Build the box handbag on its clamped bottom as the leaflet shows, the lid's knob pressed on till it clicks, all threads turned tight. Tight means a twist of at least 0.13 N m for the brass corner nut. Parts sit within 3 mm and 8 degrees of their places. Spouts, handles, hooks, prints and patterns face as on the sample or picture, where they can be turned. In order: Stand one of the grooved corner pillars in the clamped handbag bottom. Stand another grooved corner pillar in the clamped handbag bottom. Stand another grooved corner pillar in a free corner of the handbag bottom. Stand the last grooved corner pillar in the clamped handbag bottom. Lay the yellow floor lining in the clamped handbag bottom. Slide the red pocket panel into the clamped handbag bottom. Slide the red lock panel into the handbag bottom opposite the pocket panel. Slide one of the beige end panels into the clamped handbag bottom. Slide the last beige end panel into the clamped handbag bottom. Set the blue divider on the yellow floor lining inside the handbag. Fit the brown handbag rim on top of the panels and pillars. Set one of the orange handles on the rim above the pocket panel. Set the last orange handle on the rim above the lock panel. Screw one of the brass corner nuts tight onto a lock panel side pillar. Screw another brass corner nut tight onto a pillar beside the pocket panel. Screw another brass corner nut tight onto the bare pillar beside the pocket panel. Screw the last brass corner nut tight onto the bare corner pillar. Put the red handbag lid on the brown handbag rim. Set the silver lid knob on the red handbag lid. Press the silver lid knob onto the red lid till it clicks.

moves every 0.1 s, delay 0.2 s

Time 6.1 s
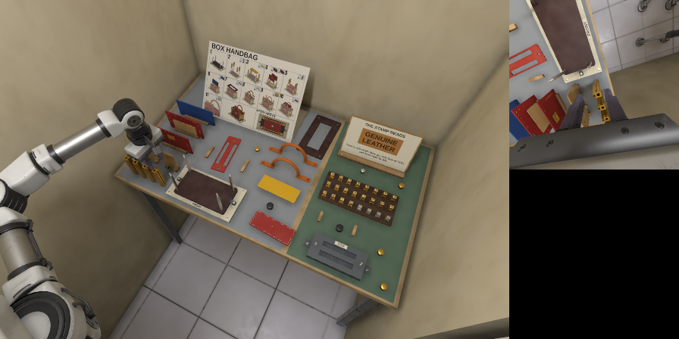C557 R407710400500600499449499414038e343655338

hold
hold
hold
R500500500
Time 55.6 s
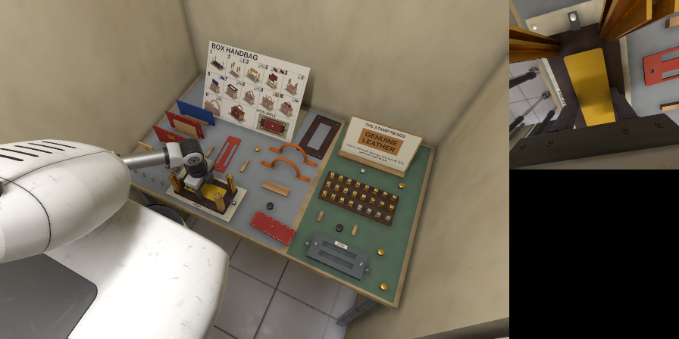C557 R444745392501600500545500589057e364666355

hold
R500501500500500500510
R500501500500500500509
hold
hold
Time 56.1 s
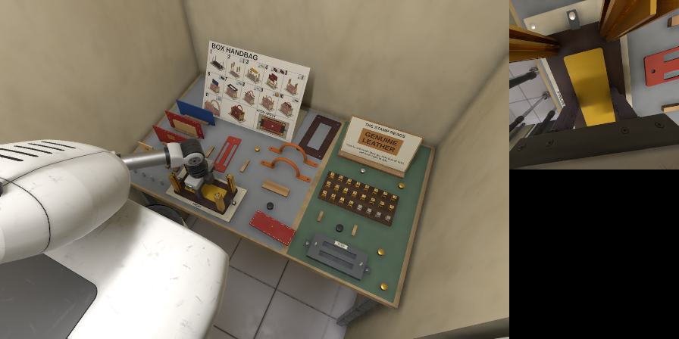C557 R444745392500600499545501589062e364665355

hold
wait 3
R500490500
R500477500
R499459501
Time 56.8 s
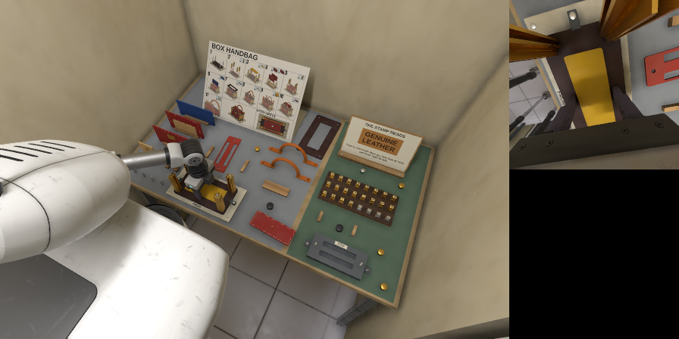C557 R444745392500600499545501589066e364665355

R498447504501500500460e498476492
R494442514500500500460
R490447526500500500460
R485460541500500500466
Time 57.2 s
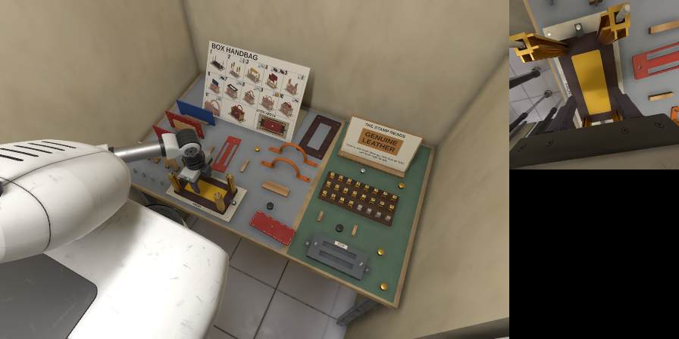C557 R443731392500600500545500589066e364658353

R481474551
R478488558
R477496560
R477501561500500500500
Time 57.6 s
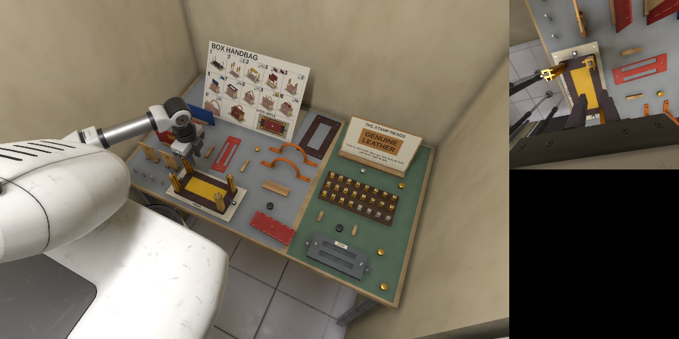C557 R438714407500600500545500589024e365651354

R477501561
R477502560
R476502560
R477502559
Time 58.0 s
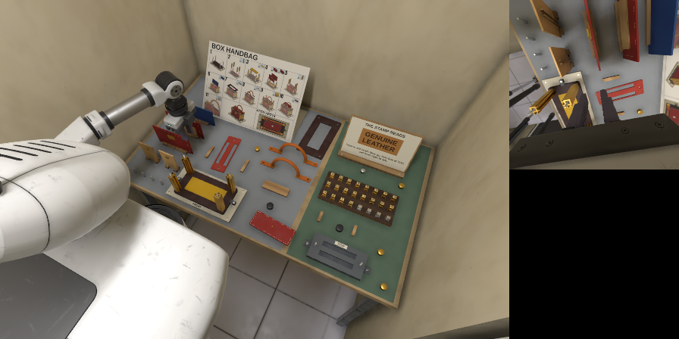C557 R429713432501600499545500589024e371652363

R478504557500501501500
R482510547
R487517534
R492521519
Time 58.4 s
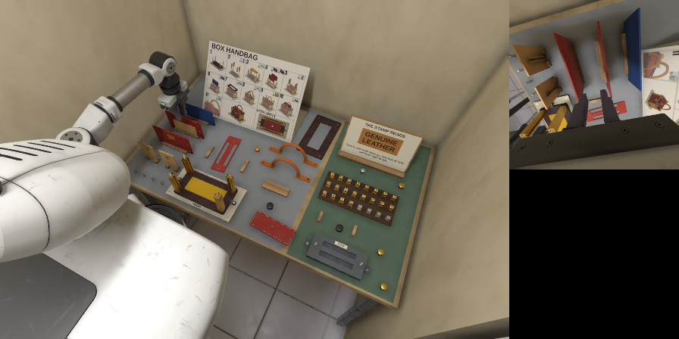C557 R420713458501600498546501589024e384656378

R497520508
R499512502
hold
hold
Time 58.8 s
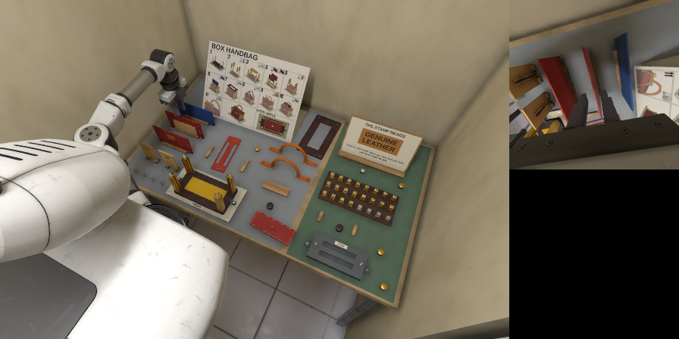C557 R417720465500600499546501589024e387659381

hold
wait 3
R500510500
R500520500
R500525499500499500500
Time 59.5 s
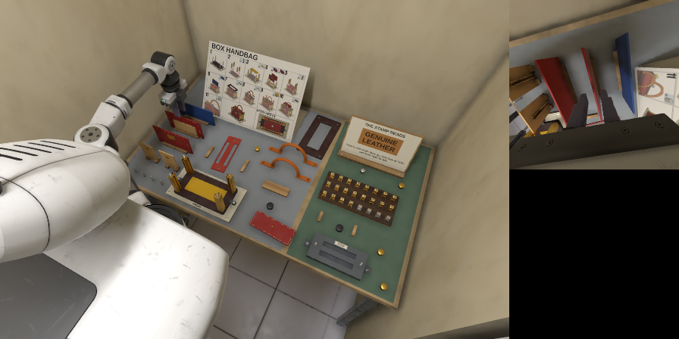C557 R417722465500600499546501589024e387660381

R500520500
R500512500
hold
R500500500
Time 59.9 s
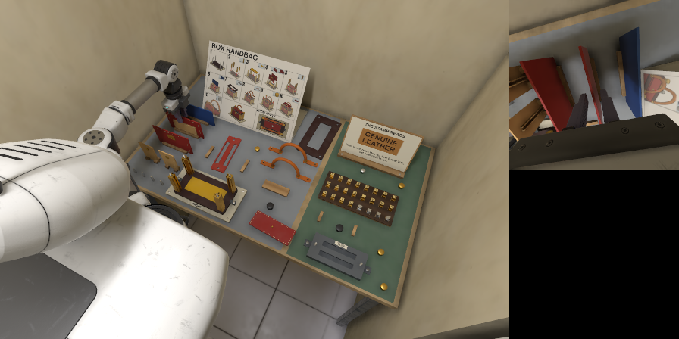C557 R417731465500600499545501589024e387664381

R500500500500500500476
hold
R500500500
hold
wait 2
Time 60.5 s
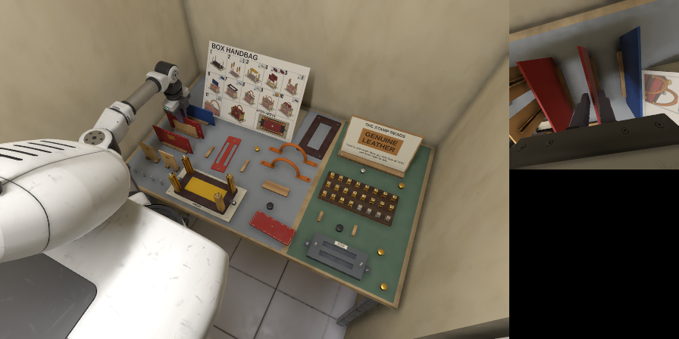C557 R417731465500600499545501589004e387664381

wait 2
R500489500
R500476500500501500500
R501459498500503500500
R502450495500507500500e498480496
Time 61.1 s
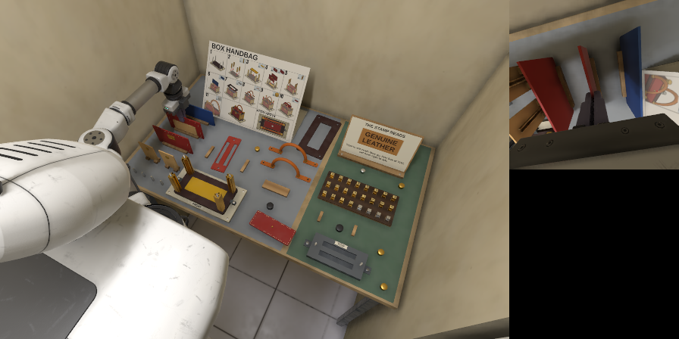C557 R417728465500600499545501589003e387662381

R506449489500516500500e495479492
R509458482500525500500
R513472475500534500500
R515482471500541500500
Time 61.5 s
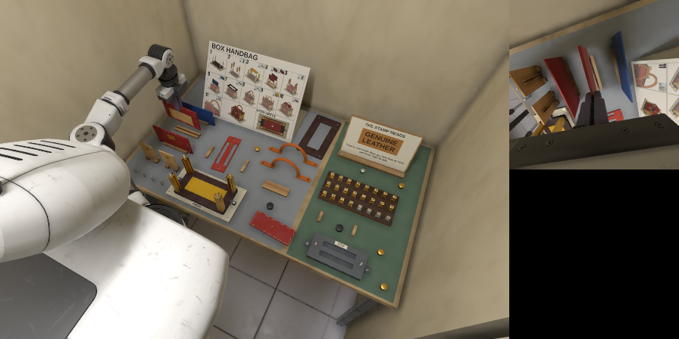C557 R418711463500600500555501584003e386656379

R516489469499544500500
R516490469499545500500
R516491469499544500500
R516490469500544500500
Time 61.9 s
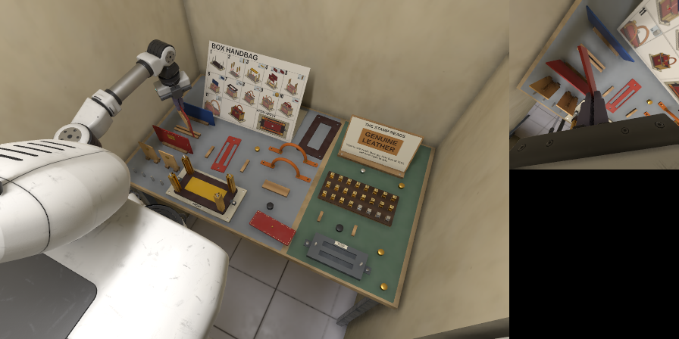C557 R424702450499600500593501536003e379651372

R516490469500544499500
R516490469500545499500
R516491469499545500500
R516491469499544500500
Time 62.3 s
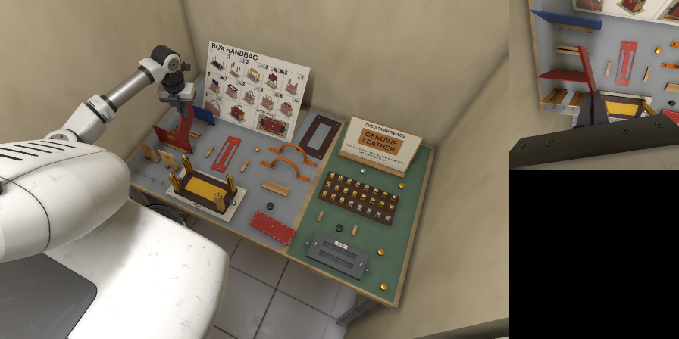C557 R431698437500600500597500474003e375650367

R516491469499544500500
R516490469500544500500e495493491
R516490469500545500500e496490491
R516490469500544500500e497493493
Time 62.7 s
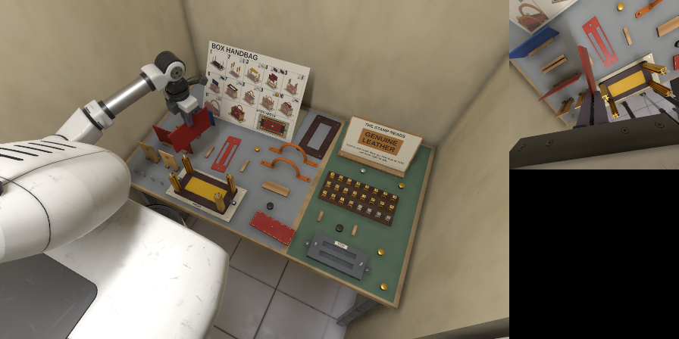C557 R437694424499600500562500422003e372650364

R516491470499544500500e498489493
R516491470499544500500e499487493
R515493472499541500500
R513498475500536500500
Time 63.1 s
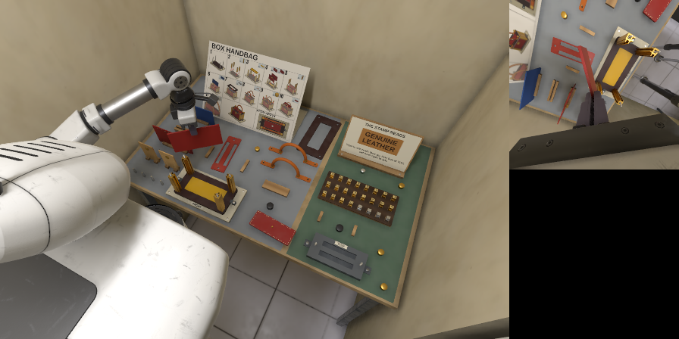C557 R443690412499600500504500400003e371645361

R510510482500527500500
R506520488500518500500
R503523494499509500500
R501520497
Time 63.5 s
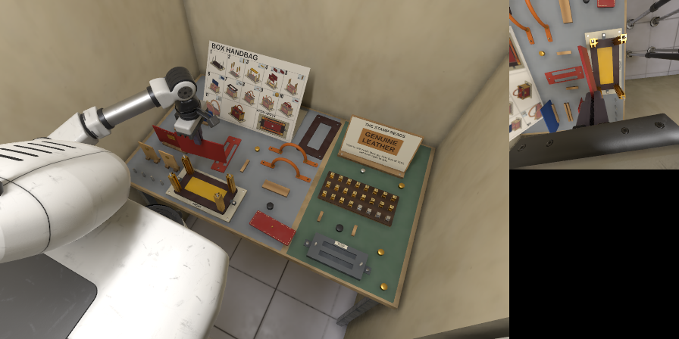C557 R448690403499600500462500407003e370647361

R501512499
R500504500
hold
hold
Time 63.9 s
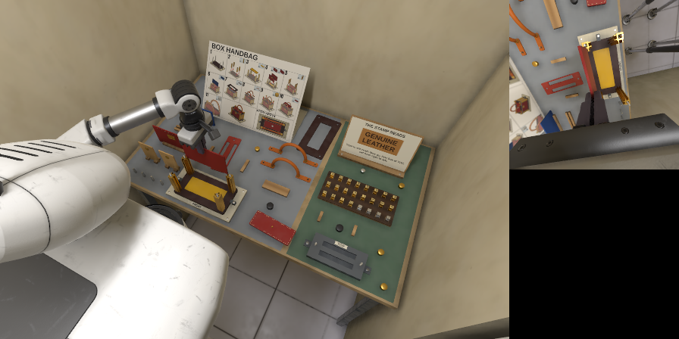C557 R449698401499600499455499411003e370652361

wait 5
R499502500
R498505500
R498507500501501500500
R499506500
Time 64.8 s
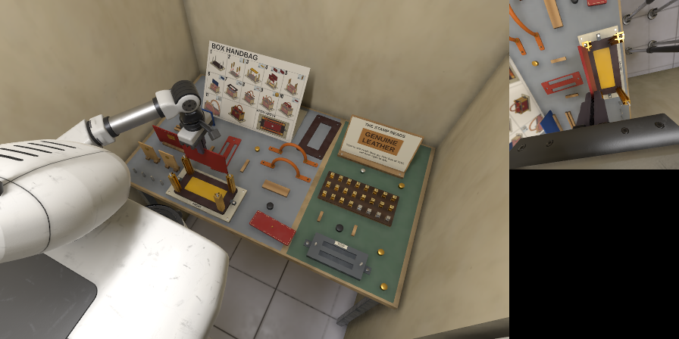C557 R448698401499600499455499411003e370652361

R500504500
hold
hold
hold
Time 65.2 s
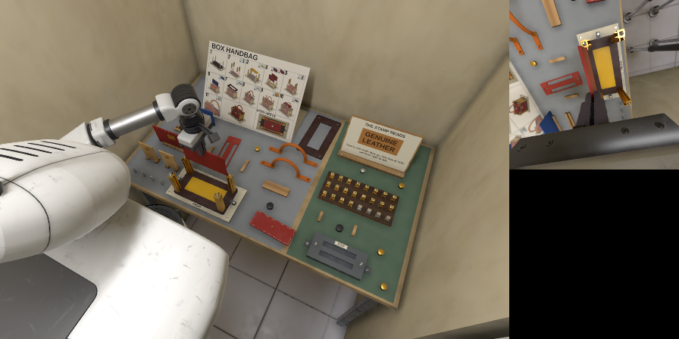C557 R448701401499600500454500411003e369653361

R500509500
R500519500
R500529500
R500534500
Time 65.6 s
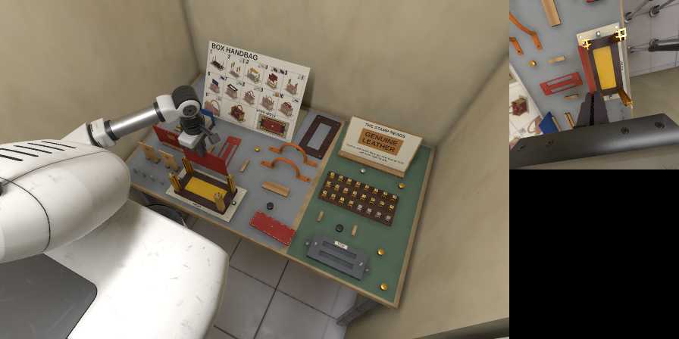C557 R448703401499600500454500411003e369654361

R500536500
R500533500
R500526500
R500519500
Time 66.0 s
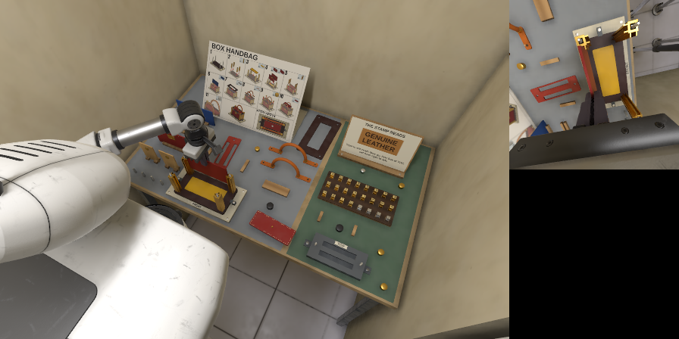C557 R448717402499600500454500411003e368660361

R500512500
R500508500
R500505500
hold
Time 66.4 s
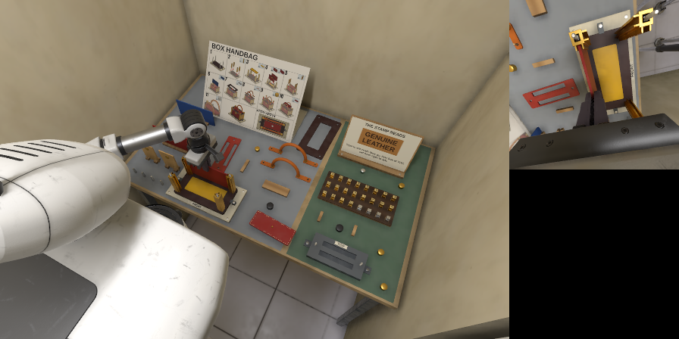C557 R448724402499600500454500411003e368664361

hold
R500500500500500500513
hold
hold
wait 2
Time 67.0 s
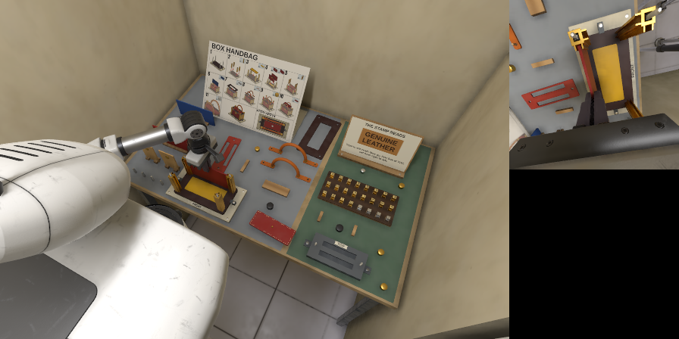C557 R448725402499600500454500411008e368665361

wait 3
R500489500
R499479500500500500508
R495474504
R490478511
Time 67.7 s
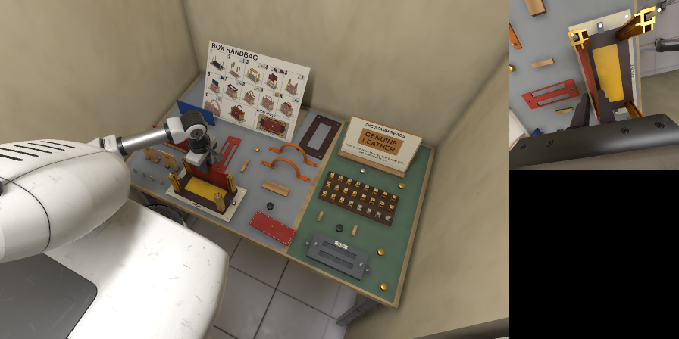C557 R448724401499600500454500411016e368664361

R479486523
R467494535
R459498543
R457499546
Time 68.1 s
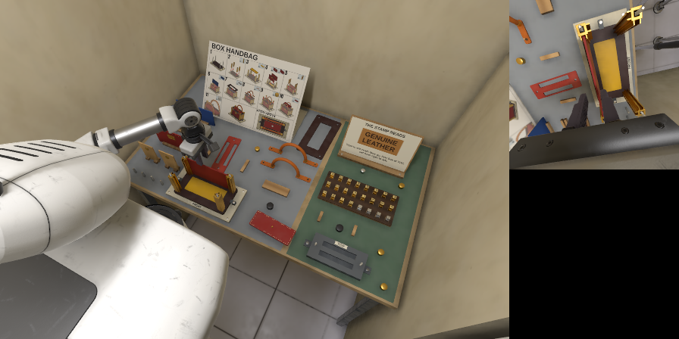C557 R444715406499600500454500411024e367660360

R456499547
R456498548
R457498547e506504510
R459500544
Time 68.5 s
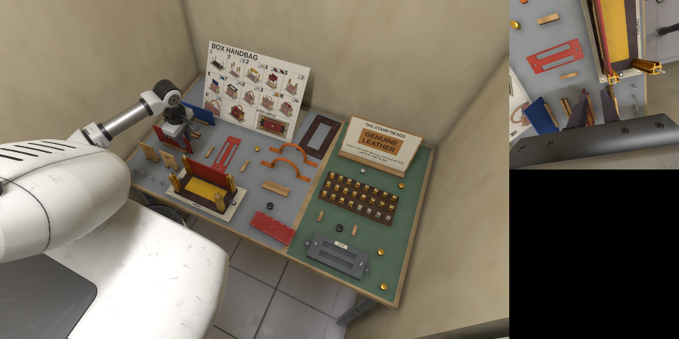C557 R425714427500600499454499411024e367660359

R467507536
R476514527
R487519515
R495519506
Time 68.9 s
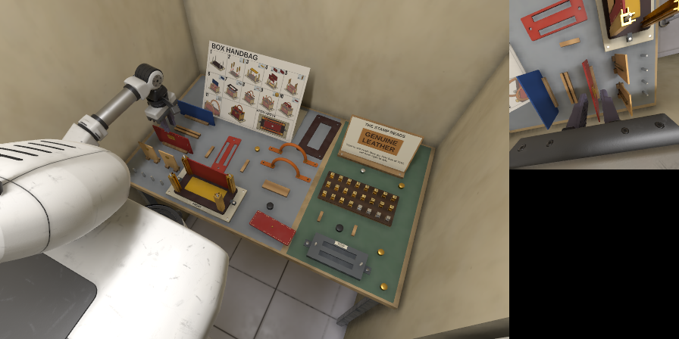C557 R410715444500600499454499411024e370663364

R499512502
hold
hold
hold
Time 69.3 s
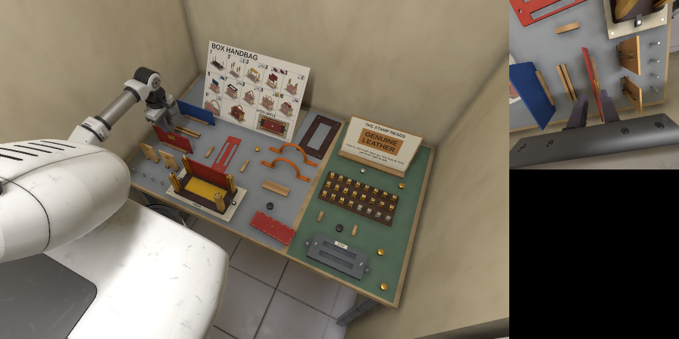C557 R408721446499600500454500411024e371665365

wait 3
R500510499499499499500
R500519499
R500524500
R501520500
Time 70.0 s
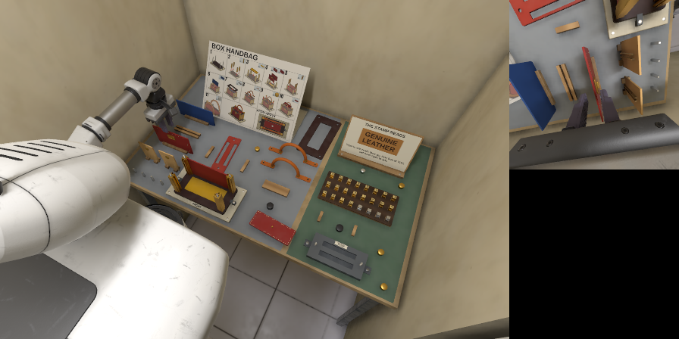C557 R408722446500600500454500411024e371666365

R501512500
hold
hold
R500500500500500500476
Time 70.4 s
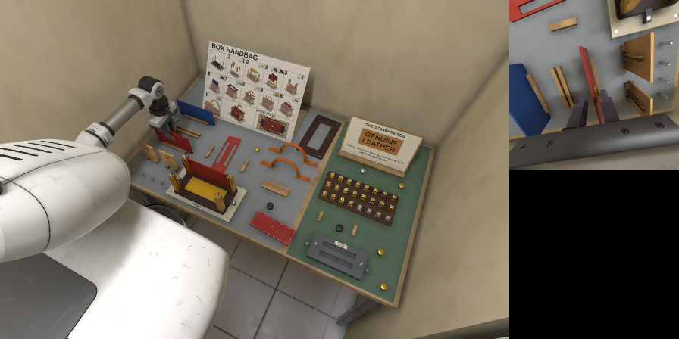C557 R408730446500600499455499411024e371670365

hold
hold
hold
hold
hold
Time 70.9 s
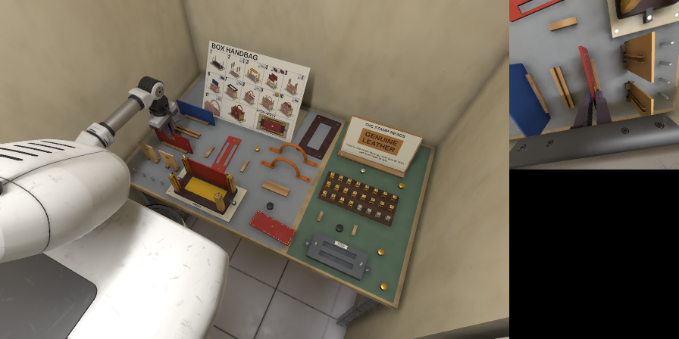C557 R408730446500600499455499411003e371670365

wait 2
R500489500
R500476500
R501458498
R503446494
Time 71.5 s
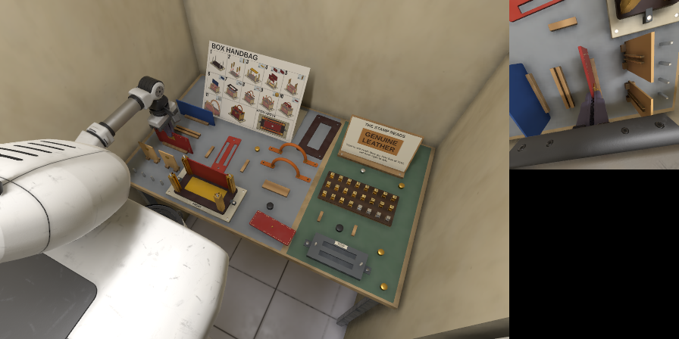C557 R408728446500600499455499411003e371667365

R507441485
R513445475
R519455463
R523465454
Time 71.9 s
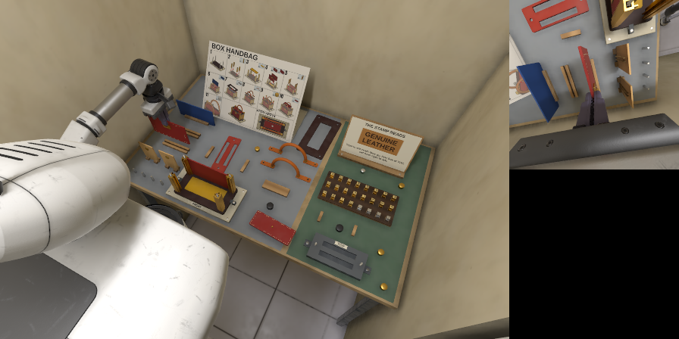C557 R409709443500600499455499411003e370659363

R526475448
R529482446e490478472
R530486444e492476472
R530486443e493480474
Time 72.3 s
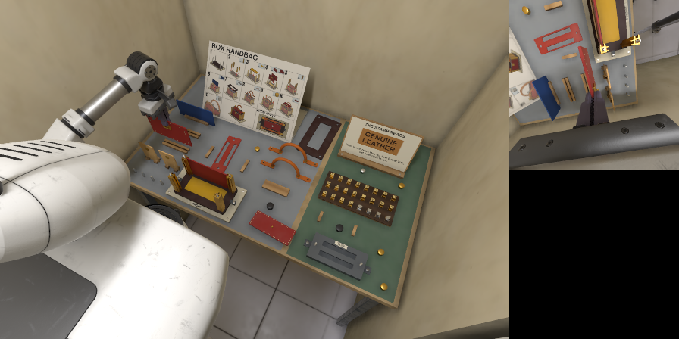C557 R419693423500600500455500411003e365648352

R529486443499500499500e494487478
R529488445e496488481
R527495449
R523504456
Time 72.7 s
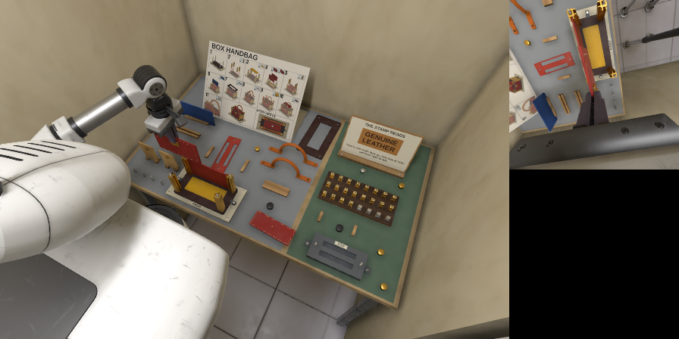C557 R430687400500600500455500411003e362641342

R516516468
R511525481
R506527491
R503521496
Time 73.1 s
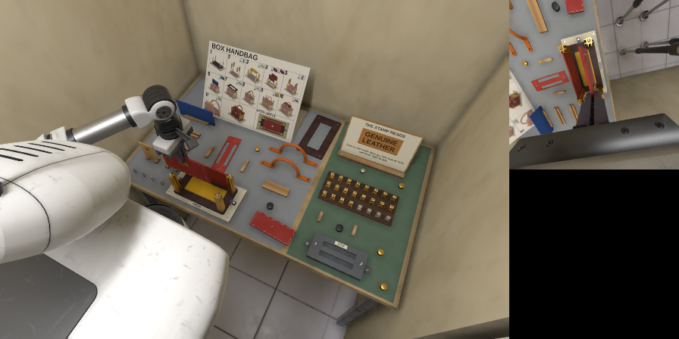C557 R438691384500600499455499411003e361641339

R500512499
R500504500
hold
hold
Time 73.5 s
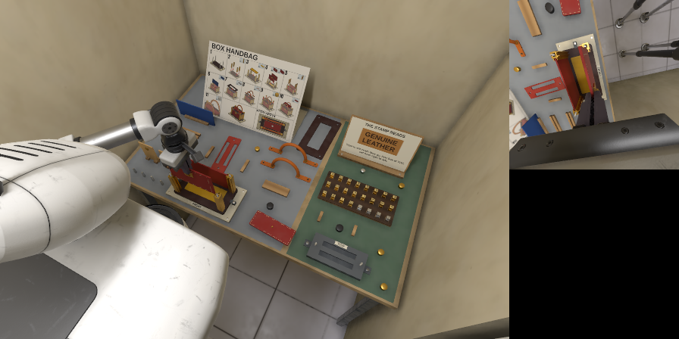C557 R439698382500600499455499411003e360644340

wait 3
R498503500
R497505500
R498507500
R499506500
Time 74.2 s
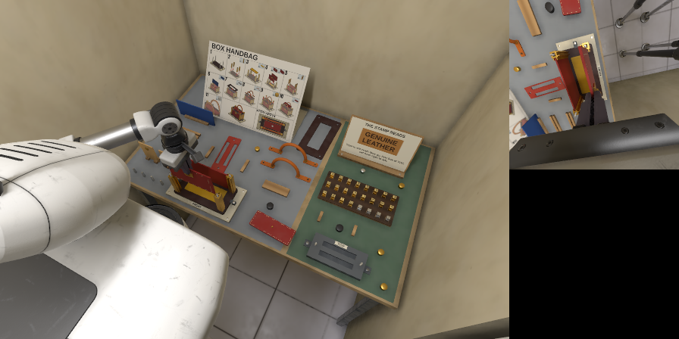C557 R439698382500600499455499411003e360644339

R500504500
hold
R500500500
hold
